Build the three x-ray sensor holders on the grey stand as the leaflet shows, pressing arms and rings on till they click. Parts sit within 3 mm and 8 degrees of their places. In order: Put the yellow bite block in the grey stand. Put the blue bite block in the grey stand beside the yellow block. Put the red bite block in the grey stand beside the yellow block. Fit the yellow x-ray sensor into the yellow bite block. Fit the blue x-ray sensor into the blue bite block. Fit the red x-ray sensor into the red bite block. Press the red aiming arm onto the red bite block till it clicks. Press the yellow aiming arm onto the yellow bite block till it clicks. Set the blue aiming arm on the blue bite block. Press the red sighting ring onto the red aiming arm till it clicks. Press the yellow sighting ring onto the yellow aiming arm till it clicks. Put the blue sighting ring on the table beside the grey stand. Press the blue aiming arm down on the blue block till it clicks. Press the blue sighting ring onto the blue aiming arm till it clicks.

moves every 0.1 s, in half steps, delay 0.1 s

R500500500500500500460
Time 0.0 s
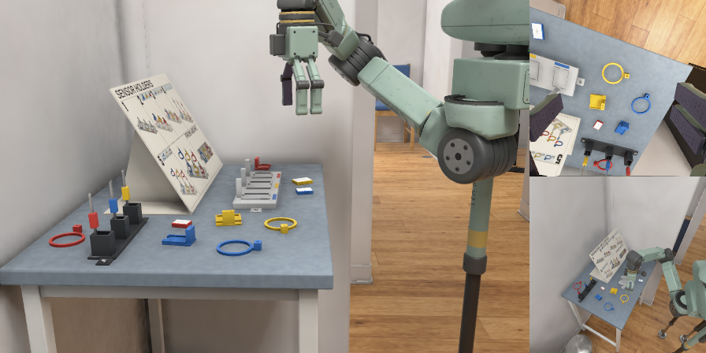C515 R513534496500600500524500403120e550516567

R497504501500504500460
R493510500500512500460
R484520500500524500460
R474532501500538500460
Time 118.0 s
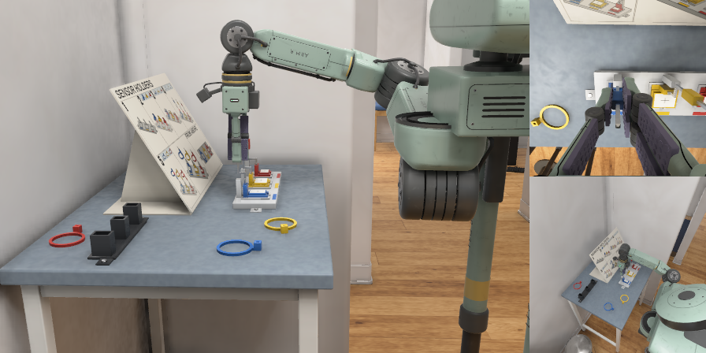C515 R482563535497600500508500600011e570529535

hold
hold
R499504502499500497500
R499508502500500496500
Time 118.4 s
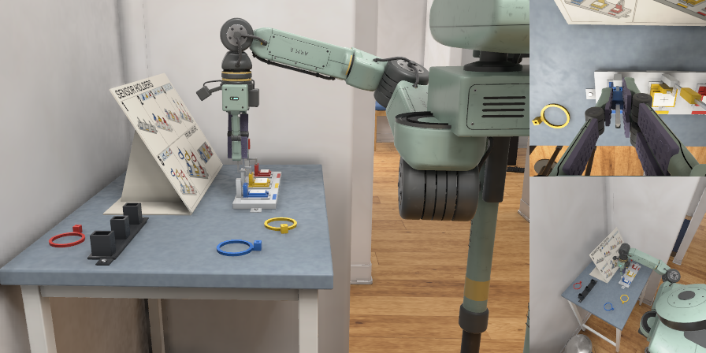C515 R482562535497600500508500600011e570529535

R499512502500500496500
R500512500
R500512500
R501512498
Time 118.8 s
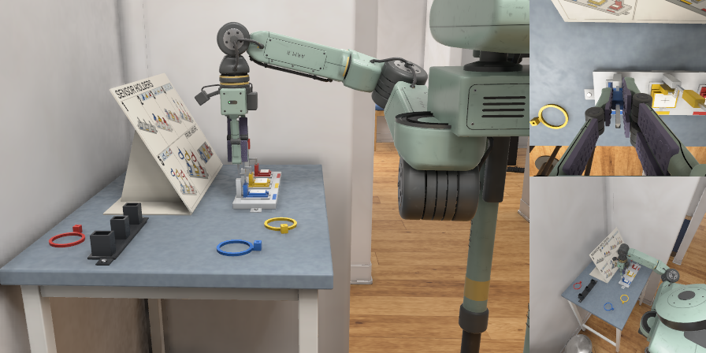C515 R482564535499600500508500600011e569529535

R503510499
R503506499
hold
hold
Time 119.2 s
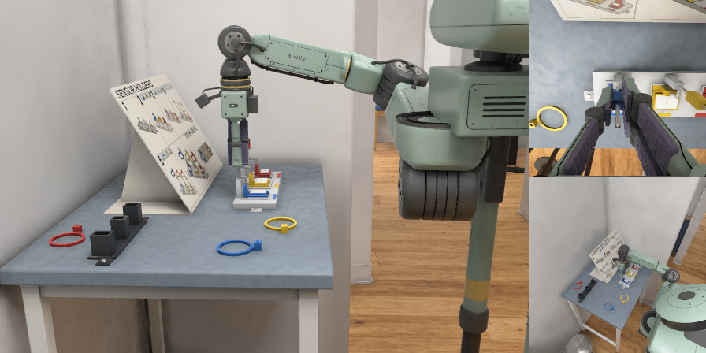C515 R482566535499600501508499600011e569530535

R500508500
R502512501
R503516499
R503522499e507500500
R503526499e508494498
R504532500e508496498
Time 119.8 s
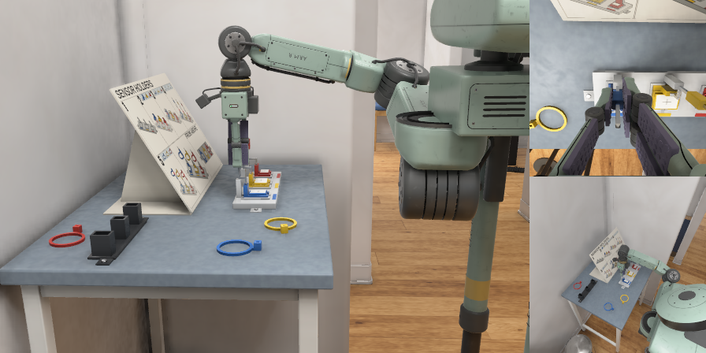C515 R482566535499600501508499600011e570529535

R503534502e509504501
R503536502
R503532502
hold
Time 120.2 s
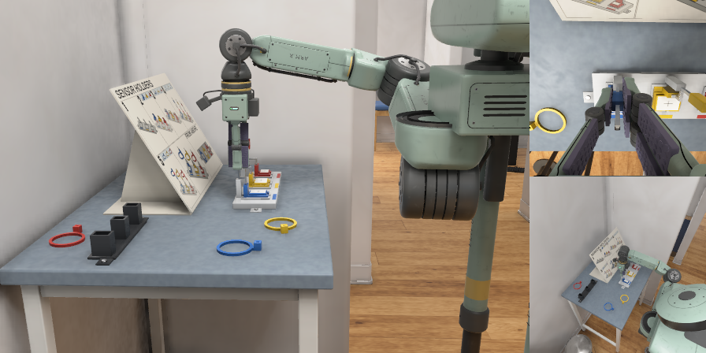C515 R482567535498600501508499600011e571527534

hold
R502520501
R502514501499500497500
R502506501500500500500
R500500500500500500519
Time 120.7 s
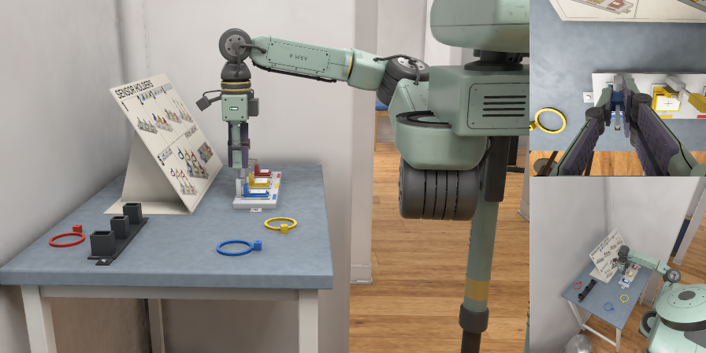C515 R482567535498600501508499600011e571527534

R500500500500500500500
hold
hold
hold
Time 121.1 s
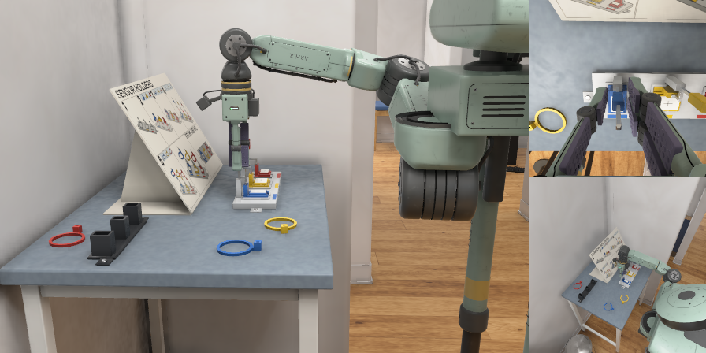C515 R482567535498600501508499600030e571527534

hold
R500498500
R498488499
R496472500
R491450499
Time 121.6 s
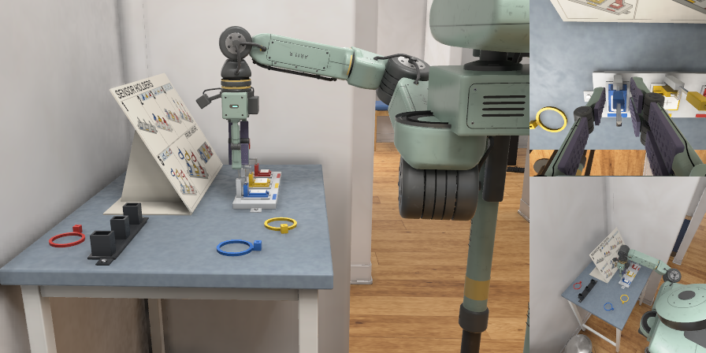C515 R482565535498600501508499600030e571527534

R487436502
R487440502e474484494
R490454501e479492497
R495476501e488494497
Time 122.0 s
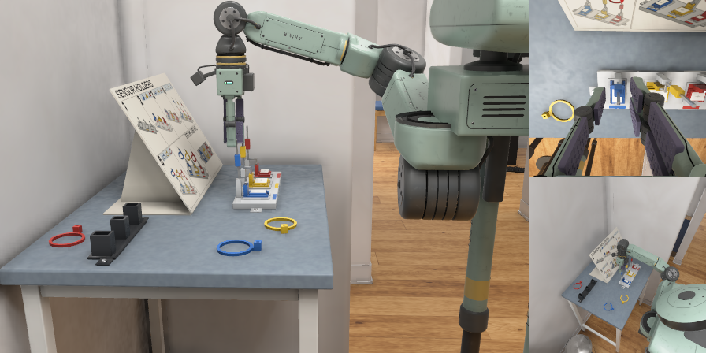C515 R480553535498600501508499600030e567522532

Re496498500
hold
hold
hold
hold
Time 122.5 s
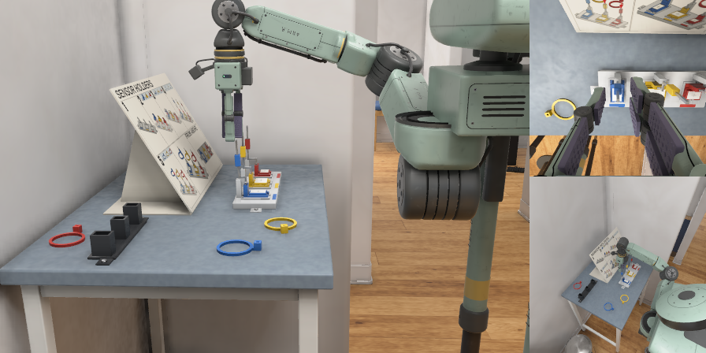C515 R479551535498600501508499600030e565521532

R500504500500500500492
R502510501
R503518499499500497500
R504526500
R504528500499500497500
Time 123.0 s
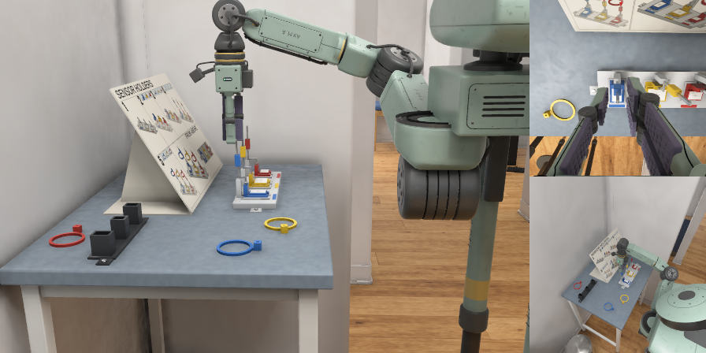C515 R480553535499600501508499600022e566523533

R503528502499500497500
R502520501
R502512501
hold
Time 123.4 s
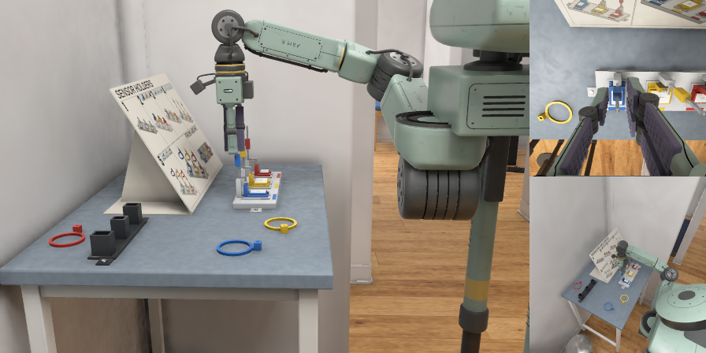C515 R480558536501600500507500600022e566525534

R502502501
R500502500498500499478
hold
hold
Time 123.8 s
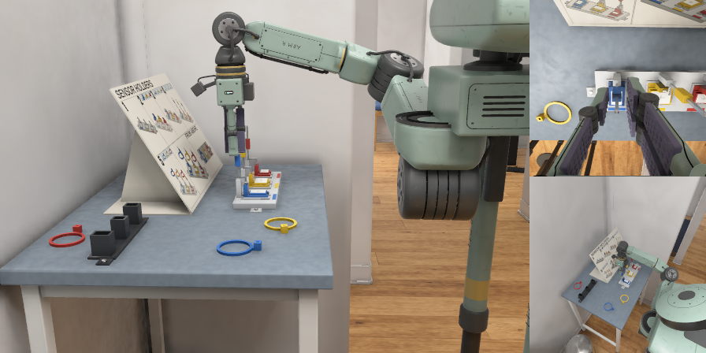C515 R481559536501600500508500600020e566525534

hold
hold
hold
hold
